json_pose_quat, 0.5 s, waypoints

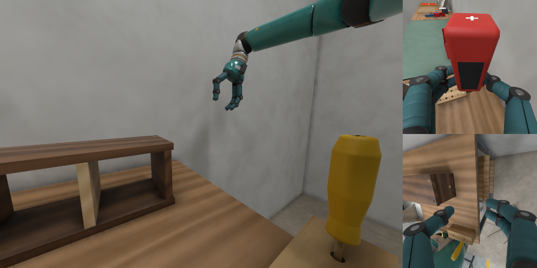R 530 -390 262, 2 41 -91, -2 -91 -42, 54, tips 0 -36 145, 12 35 147, -12 35 147. L 573 456 317, 28 84 -47, 95 -32 1, 35, tips 0 26 144, 12 -27 146, -12 -26 146. Base. Camera 175 -52 215, 82 -56 -14, -57 -83 0
{"right": {"position": [0.530, -0.390, 0.262], "rotation": [0.212, -0.977, 0.013, -0.008], "gripper": 0.054, "thumb": [0.000, -0.036, 0.145], "index": [0.012, 0.035, 0.147], "middle": [-0.012, 0.035, 0.147]}, "left": {"position": [0.573, 0.456, 0.317], "rotation": [0.299, -0.695, -0.503, -0.418], "gripper": 0.035, "thumb": [0.000, 0.026, 0.144], "index": [0.012, -0.027, 0.146], "middle": [-0.012, -0.026, 0.146]}, "base": [0.000, 0.000, 0.000]}

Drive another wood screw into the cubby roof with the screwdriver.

{"right": {"position": [0.531, -0.389, 0.260], "rotation": [0.208, -0.978, 0.013, -0.007], "index": [0.012, 0.036, 0.147]}, "left": {"position": [0.574, 0.528, 0.225], "rotation": [0.386, -0.566, -0.639, -0.349], "gripper": 0.020, "thumb": [0.000, -0.009, 0.128], "index": [0.012, 0.003, 0.135], "middle": [-0.012, 0.004, 0.134]}}
